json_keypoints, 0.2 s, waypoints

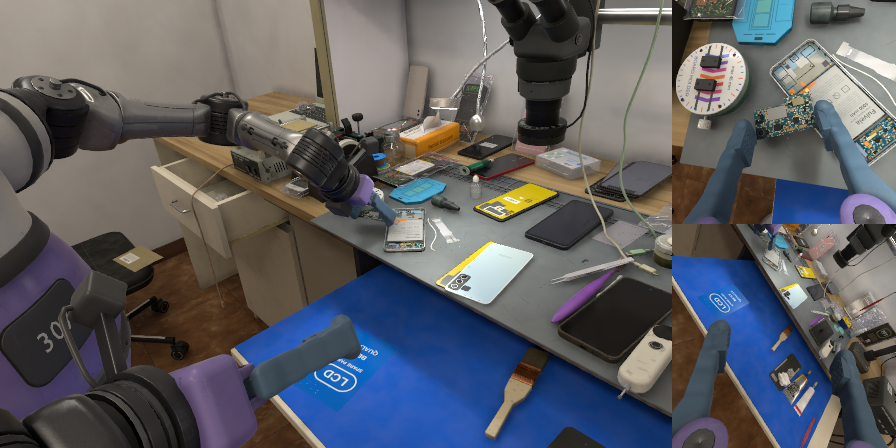R 472 -114 200, 30 86 -41, 90 -11 43, 100. L 487 427 41, 30 57 -77, 89 -46 0, 60. Camera 585 -378 455, -18 87 -47, 98 13 -13
{"right": {"points": [436.2, -217.2, 249.5, 418.6, -107.6, 174.2, 526.2, -120.5, 225.9]}, "left": {"points": [451.6, 359.1, 132.9, 523.1, 408.7, 41.1, 451.8, 445.7, 40.7]}}

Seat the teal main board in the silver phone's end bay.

{"right": {"points": [436.4, -217.2, 249.4, 418.7, -107.5, 174.1, 526.3, -120.5, 225.8]}, "left": {"points": [484.1, 373.2, 138.7, 543.1, 428.3, 42.5, 472.7, 452.8, 42.1]}}
